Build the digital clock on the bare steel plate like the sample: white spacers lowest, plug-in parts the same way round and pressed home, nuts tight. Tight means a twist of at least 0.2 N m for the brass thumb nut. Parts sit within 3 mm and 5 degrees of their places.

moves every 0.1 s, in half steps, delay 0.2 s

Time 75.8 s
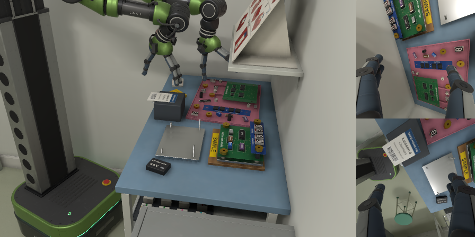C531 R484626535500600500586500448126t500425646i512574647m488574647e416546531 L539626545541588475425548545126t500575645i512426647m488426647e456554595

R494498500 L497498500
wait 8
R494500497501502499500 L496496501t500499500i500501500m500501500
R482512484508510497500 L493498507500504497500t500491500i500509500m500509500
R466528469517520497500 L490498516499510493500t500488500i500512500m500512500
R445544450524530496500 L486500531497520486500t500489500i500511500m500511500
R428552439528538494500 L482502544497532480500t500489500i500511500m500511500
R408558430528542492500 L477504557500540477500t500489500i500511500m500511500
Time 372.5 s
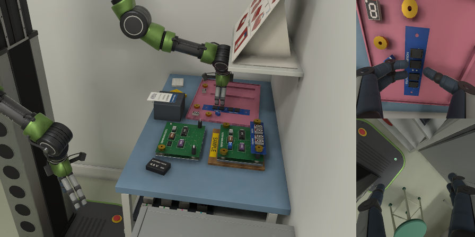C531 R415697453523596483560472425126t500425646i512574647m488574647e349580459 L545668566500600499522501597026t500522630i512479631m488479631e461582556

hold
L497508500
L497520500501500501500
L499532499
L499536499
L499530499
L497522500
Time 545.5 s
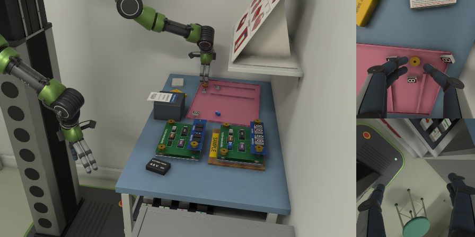C531 R419682478523596483560472425126t500425646i512574647m488574647e354565485 L533665619500600500523500597031t500524646i512477647m488476647e451573591

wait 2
L499508499
L499518499499500501500
L499528499
L500530500
L500526500
L499518499
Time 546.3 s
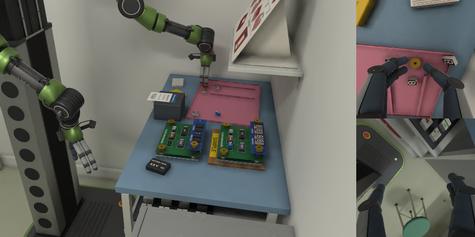C531 R419682478523596483560472425126t500425646i512574647m488574647e354565485 L533668619500600500523500597031t500524646i512477647m488476647e454572591

L499510499
hold
hold
hold
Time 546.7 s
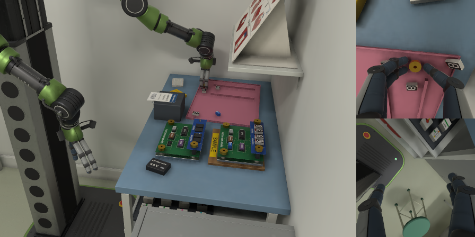C531 R419682478523596483560472425126t500425646i512574647m488574647e354565485 L533672619500600500523500597031t500524646i512477647m488476647e456571591

Lt500498500i500503500m500502500
Lt500495500i500506500m500505500
Lt500495500
Lt500495500i500506500m500505500
Lt500495500i500506500m500505500
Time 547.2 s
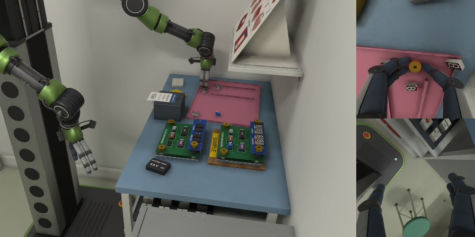C531 R419682478523596483560472425126t500425646i512574647m488574647e354565485 L533672619500600500523500597023t500521646i512481647m488480647e456571591

Lt500495500i500506500m500505500
Lt500500499i500501499m500505500
L497500500t500497499i500503499m500501500
Lt500493497i500506497m500503498
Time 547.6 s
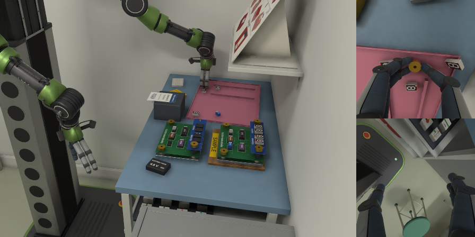C531 R419682478523596483560472425126t500425646i512574647m488574647e354565485 L533672619500600500523500597017t500518646i512484648m488484647e456571591

Lt500488496i500509497m500506497
Lt500487496i500510497m500508497
Lt500489496i500510497
hold
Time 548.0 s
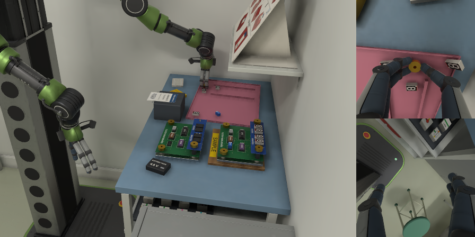C531 R419682478523596483560472425126t500425646i512574647m488574647e354565485 L533672619500600500523500597015t500517645i512484647m488484646e456571591

Li500511496
hold
hold
hold
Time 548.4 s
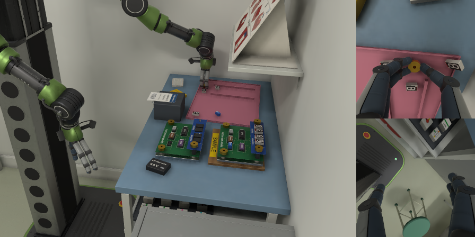C531 R419682478523596483560472425126t500425646i512574647m488574647e354565485 L533672619500600500523500597015t500516645i512484647m488484646e456571591

hold
hold
L497478492500502500500
L496456479500504500500
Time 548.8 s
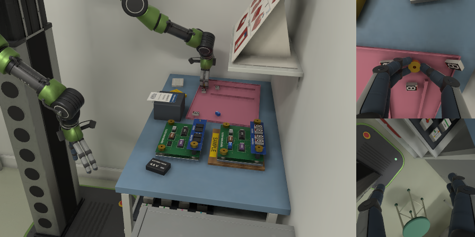C531 R419682478523596483560472425126t500425646i512574647m488574647e354565485 L533672619500600500523500597015t500516645i512484647m488484646e456571591

L492446441500514500500
L486450401501524499500
L483462370501530499500
L481470359500534500500
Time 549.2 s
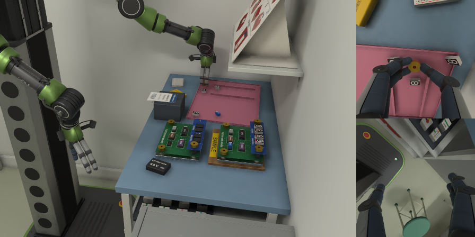C531 R419682478523596483560472425126t500425646i512574647m488574647e354565485 L532665611500600500529500596015t500516645i512484647m488484646e448574588

L482478354500534500500
L483482356499534501500
L483484356500534500500
L483484356497534500500
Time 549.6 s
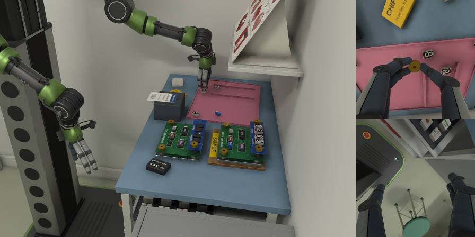C531 R419682478523596483560472425126t500425646i512574647m488574647e354565485 L530661590500600501545499589015t500516645i512484647m488484646e440577583

L482486354497536500500
L482486354497536500500
L483484356500534500500
L483484356500534500500
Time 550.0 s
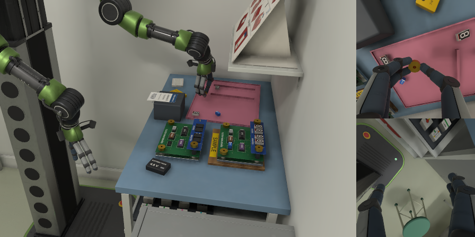C531 R419682478523596483560472425126t500425646i512574647m488574647e354565485 L527658562500600501564499576015t500516645i512484647m488484646e439577578

L483486356499534501500
L483488356497534500500
L483492367497532500500
L486496381499528499500
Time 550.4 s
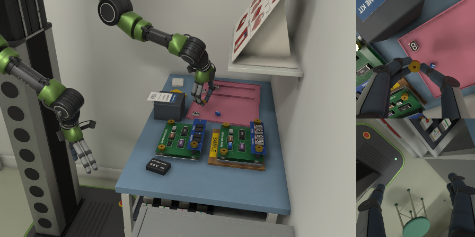C531 R419682478523596483560472425126t500425646i512574647m488574647e354565485 L525656541500600501577499564015t500516645i512484647m488484646e441575571

L487500408500522500500
L490504434499516501500
L494504463499510501500
L497502483
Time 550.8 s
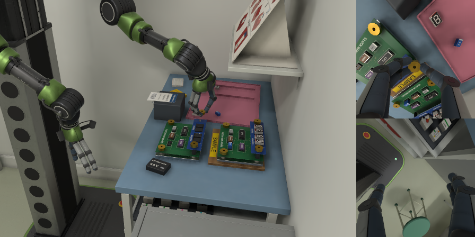C531 R419682478523596483560472425126t500425646i512574647m488574647e354565485 L523655521501600501586499551015t500516645i512484647m488484646e445573564

hold
hold
hold
hold
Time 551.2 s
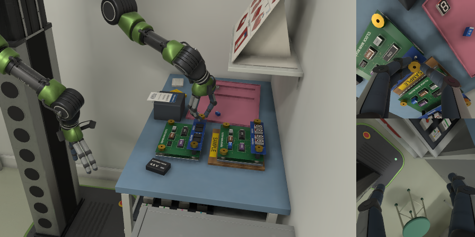C531 R419682478523596483560472425126t500425646i512574647m488574647e354565485 L522656518500600500588500548015t500516645i512484647m488484646e445572563

hold
L499498504
hold
hold
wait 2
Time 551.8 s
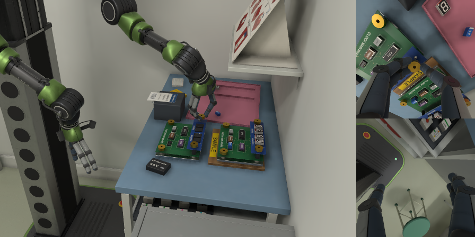C531 R419682478523596483560472425126t500425646i512574647m488574647e354565485 L522656518500600500588500548015t500516645i512484647m488484646e445572563

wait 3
L496500510497500503500
L493504516496500507500
L494506517496500507500
L496508510
L497510506
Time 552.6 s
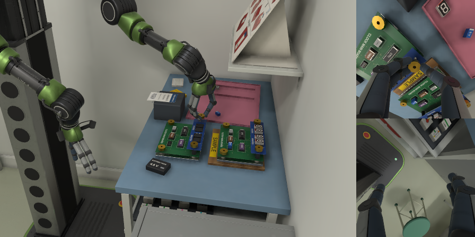C531 R419682478523596483560472425126t500425646i512574647m488574647e354565485 L522657520497600499587503548015t500516645i512484647m488484646e445573564

L499510501
L500510500m500509497
L500508500
hold
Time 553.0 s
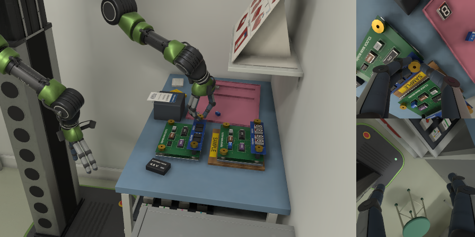C531 R419682478523596483560472425126t500425646i512574647m488574647e354565485 L522658520496600498587504548015t500516645i512484647m488484646e445573564

hold
hold
L499500501500524500500
L500500500500552500500
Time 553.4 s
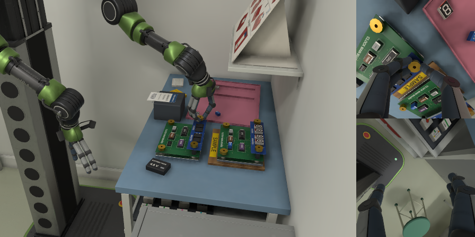C531 R419682478523596483560472425126t500425646i512574647m488574647e354565485 L522659520497600498587504548015t500516645i512484647m488484646e446573564

L499500499500586500500
L499500499500610500500
L499500499500618500500
L500500500499612499500
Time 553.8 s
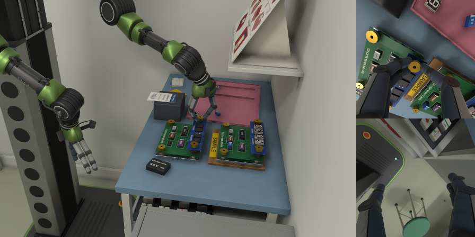C531 R419682478523596483560472425126t500425646i512574647m488574647e354565485 L521659520495600501600505500015t500517645i512484647m488485646e442574568

L500498500499580499500
hold
L501498501499516499500t500492498i500510497m500507497
Lt500494498i500508497m500506497
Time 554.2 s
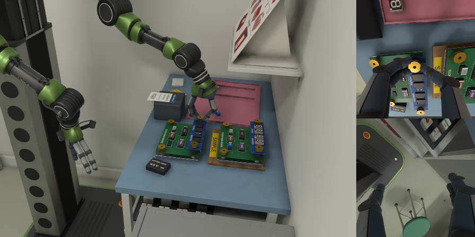C531 R419682478523596483560472425126t500425646i512574647m488574647e354565485 L521659520496600502591504459015t500517645i512484647m488485646e440576572

Lt500493498i500509497m500507497
Lt500492497i500510496m500508497
Lt500495498i500506498m500505498
L499500501t500499500i500501500m500501500
L499500501501494499500t500501500i500499500m500499500
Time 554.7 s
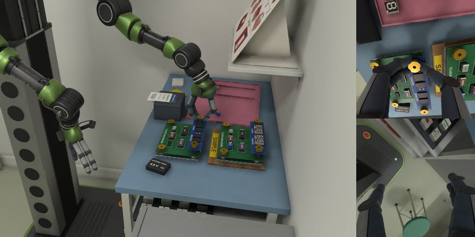C531 R419682478523596483560472425126t500425646i512574647m488574647e354565485 L522659520497600501590504457016t500517645i512484647m488484646e439576572

L499498501501478499500t500503500i500498500m500498500
L500496503500450503500t500504500i500497500m500497500
L500496503500416511500
L501494504501388518500
L503494503500372520500i500498500
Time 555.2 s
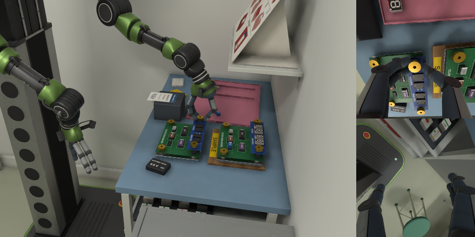C531 R419682478523596483560472425126t500425646i512574647m488574647e354565485 L521659520496600501596505473022t500520645i512481647m488481646e440575571

L501496504499364516500i500499499
L500496506497362508500
L497498506500362503500
L496498504501362501500
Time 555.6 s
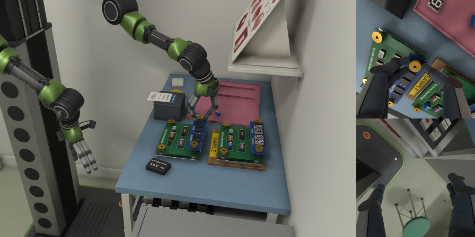C531 R419682478523596483560472425126t500425646i512574647m488574647e354565485 L521659520486599493589515544024t500521645i512479647m488480647e448572564

L494498503501362501500m500499500
L496498501500362500500
L496498501500362500500
L494498503501364501500
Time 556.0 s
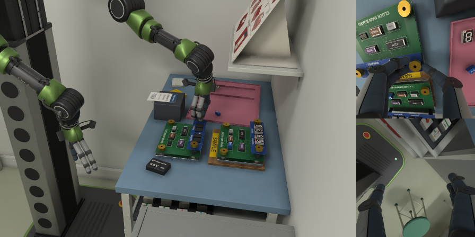C531 R419682478523596483560472425126t500425646i512574647m488574647e354565485 L521658521495599484529516594024t500521645i512479646m488480647e455568560

L496498501501364501500
L494498500501364501500
L494498500501362501500
L496498499500362500500
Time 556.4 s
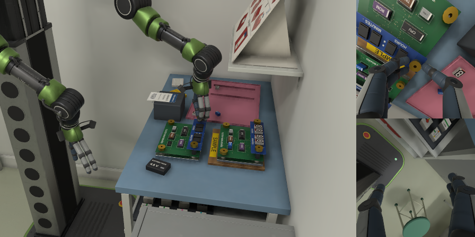C531 R419682478523596483560472425126t500425646i512574647m488574647e354565485 L521659520509599487444516581025t500521645i512479646m488479647e461565558

L496498499500362500500
L496498499500364500500
L497498497499362501500
L500498497499362501500
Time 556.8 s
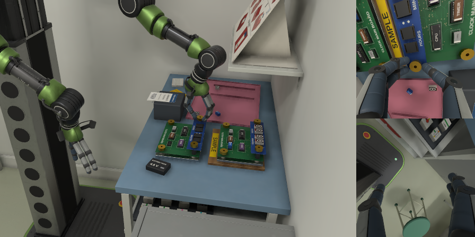C531 R419682478523596483560472425126t500425646i512574647m488574647e354565485 L521658520516599496405516526025t500521645i512479646m488479647e462565560

L500500497499368501500
L499500499500380500500
L499498499500404500500
L497498500500440500500
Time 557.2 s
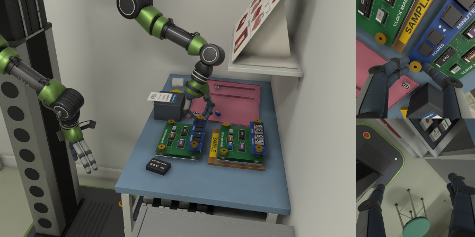C531 R419682478523596483560472425126t500425646i512574647m488574647e354565485 L521658519513599509419516443025t500521645i512479646m488479647e458568564

hold
hold
L499498501499500499500
hold
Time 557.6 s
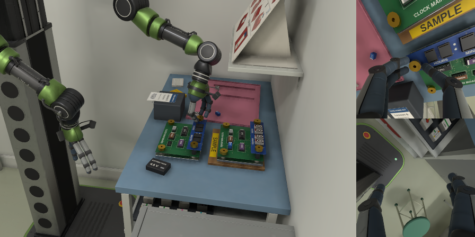C531 R419682478523596483560472425126t500425646i512574647m488574647e354565485 L521658519510599512437516424025t500521645i512479646m488479647e456569565

hold
Lt500498500i500502500m500502500
L499500501500506500500t500495500i500505500m500505500
L499500501500520500500
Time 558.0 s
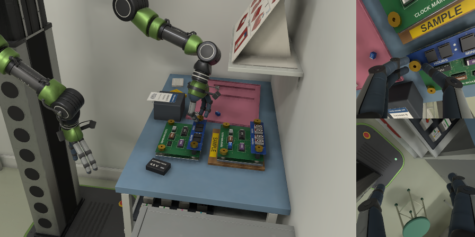C531 R419682478523596483560472425126t500425646i512574647m488574647e354565485 L521658519510599512437516424023t500520645i512480646m488480647e456569566

L497498503500540500500t500499500i500505500m500505500
L497498503500574500500t500501500i500505500m500500499
L497500506500604500500t500496499i500502499m500502499
L496500504500626500500t500490497i500504498m500504498
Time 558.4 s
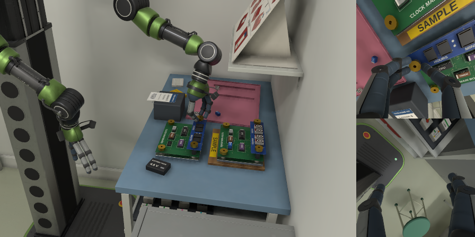C531 R419682478523596483560472425126t500425646i512574647m488574647e354565485 L521658520513599508418516445020t500520646i512484647m488483646e457568564

L497500506500634500500t500487495i500507497m500508498
L497498506500636500500
L499498507501638501500m500508498
L500498506501638501500
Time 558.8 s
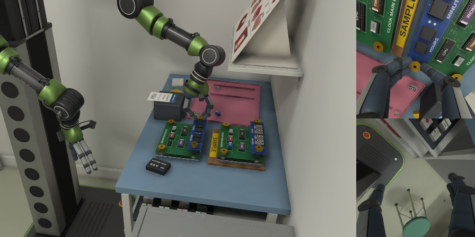C531 R419682478523596483560472425126t500425646i512574647m488574647e354565485 L520659520516599498402516508015t500517645i512485646m488484646e461565561

L503496506503638500500
L503496506500636500500
L504498504500636500500
L503498503500636500500
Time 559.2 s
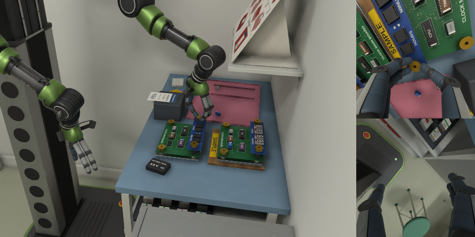C531 R419682478523596483560472425126t500425646i512574647m488574647e354565485 L521658521508599486445516582015t500517645i512485646m488485646e461564558

L504498501501638499500
L504498501501638499500
L503498500501638499500
L503498500499636499500
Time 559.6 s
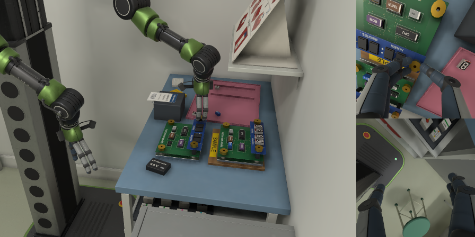C531 R419682478523596483560472425126t500425646i512574647m488574647e354565485 L521659521496599485521516596015t500517645i512484646m488485646e456567559

L503498497499636499500
L503498497499636499500
L501498496500638497500
L500496497500638497500
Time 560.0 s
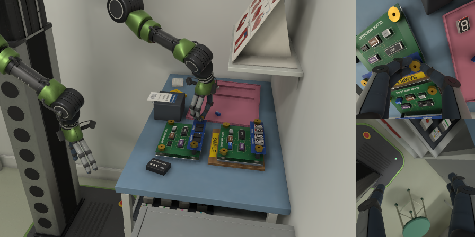C531 R419682478523596483560472425126t500425646i512574647m488574647e354565485 L522659520485599492584517552015t500517645i512484646m488485646e450571563

L499496496500634497500
L499498496499622499500
L499498496499606499500
L499496499499570499500
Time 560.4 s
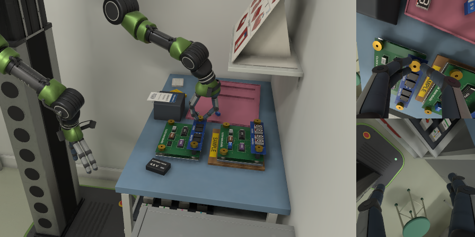C531 R419682478523596483560472425126t500425646i512574647m488574647e354565485 L522659520484599504596517479015t500517645i512484646m488485646e446573567

hold
hold
Lt500491497i500507497m500509496
hold
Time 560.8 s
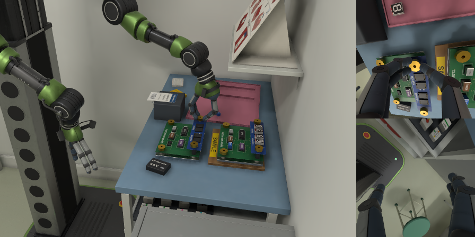C531 R419682478523596483560472425126t500425646i512574647m488574647e354565485 L522658520486599507589516458015t500517645i512484646m488484646e445574569

hold
L500498500500502500500t500495499i500504499m500504499
L500498500500500500500t500499500i500500501m500500501
L499498501500484500500t500501500i500498500m500498500
L497498503500460500500t500503500i500497500m500498500
L499500504500424500500m500498499
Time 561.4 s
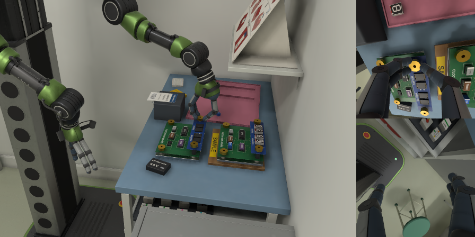C531 R419682478523596483560472425126t500425646i512574647m488574647e354565485 L522658520486599507589516458017t500517645i512483647m488483647e445574568

L497500506500394500500
L499500507501372499500m500499500
L499498507501364499500
L499498504501362499500t500500499
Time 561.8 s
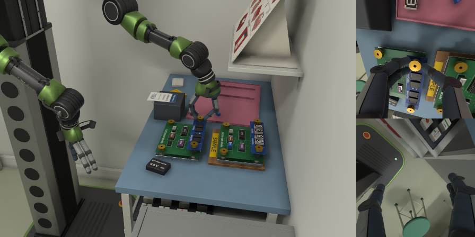C531 R419682478523596483560472425126t500425646i512574647m488574647e354565485 L521658520484599498598517511022t500521645i512481647m488481646e446573567

L499498504501362499500m500499500
L497498503501362499500t500501500i500499500
L497498503501364499500
L496498501500364500500
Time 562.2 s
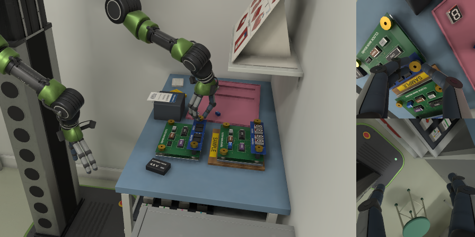C531 R419682478523596483560472425126t500425646i512574647m488574647e354565485 L521658521489599489568516572023t500521645i512481647m488480646e451570562

L494498503500364500500
L494498503500362500500
L494498500501362501500
L494498500501364501500
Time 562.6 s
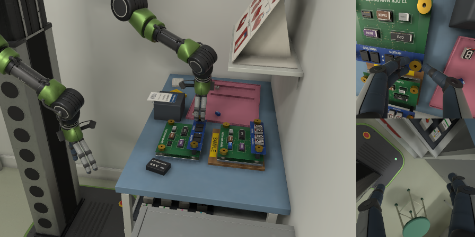C531 R419682478523596483560472425126t500425646i512574647m488574647e354565485 L521658521503599484486516598024t500521645i512480647m488480646e457566558

L494498500501364501500
L494498500500364500500
L496498499500364500500
L496498499499364501500
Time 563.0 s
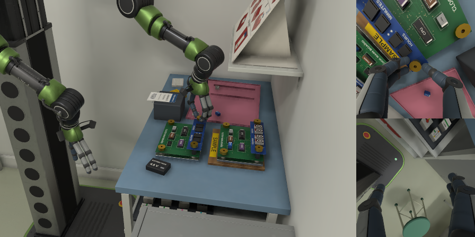C531 R419682478523596483560472425126t500425646i512574647m488574647e354565485 L521658520512599490426516565024t500521645i512480647m488480646e462564558

L499498499499362501500
L499500499499362501500
L500498497500364500500
L499500499500376500500
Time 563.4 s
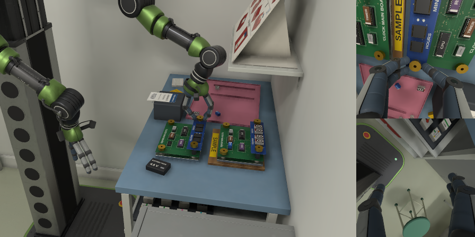C531 R419682478523596483560472425126t500425646i512574647m488574647e354565485 L521658520516599503403516482024t500521645i512480647m488480646e461566561

L499498499500394500500
L497498500499432501500
L499498499497466500500
L499500501499490499500
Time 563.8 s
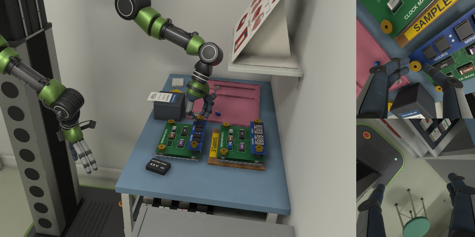C531 R419682478523596483560472425126t500425646i512574647m488574647e354565485 L521658520510599512433516428024t500521645i512480647m488480646e457569565

L499500501
hold
hold
Lt500496500i500506500m500505500
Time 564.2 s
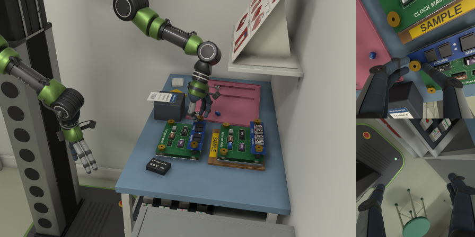C531 R419682478523596483560472425126t500425646i512574647m488574647e354565485 L521658520510599512436515425024t500521645i512480647m488480646e456569565

L499498501500504500500
L499498501500518500500t500496500i500506500m500505500
L497498503500538500500t500500501i500501500m500501500
L497498503501572499500t500496498i500504498m500503498
L496500504501604499500t500491497i500507497m500506498
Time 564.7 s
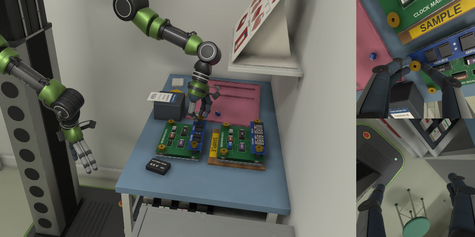C531 R419682478523596483560472425126t500425646i512574647m488574647e354565485 L521658520511599511432515428019t500519646i512484647m488483647e457569565

L496500504500626500500t500488495i500509496m500507497
L497498506500634500500t500489496i500508497m500506498
L497498506501636501500i500508497m500506498
L499498507501638501500
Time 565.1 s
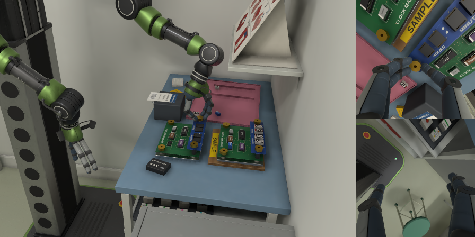C531 R419682478523596483560472425126t500425646i512574647m488574647e354565485 L520658520516599501402516488017t500518645i512485646m488485646e460566561

L500498506501638501500
L500498506500638500500
L501498504500636500500
L503498506500636500500
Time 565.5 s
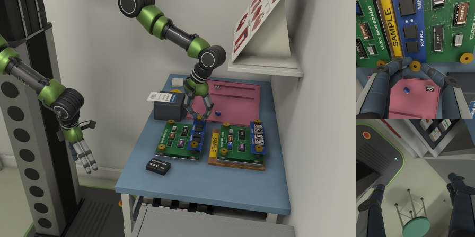C531 R419682478523596483560472425126t500425646i512574647m488574647e354565485 L521658520513599491418516554017t500518645i512484646m488485646e461564558

L503498503501636499500
L503498503501638499500
L504498501501638499500
L503498500501638499500
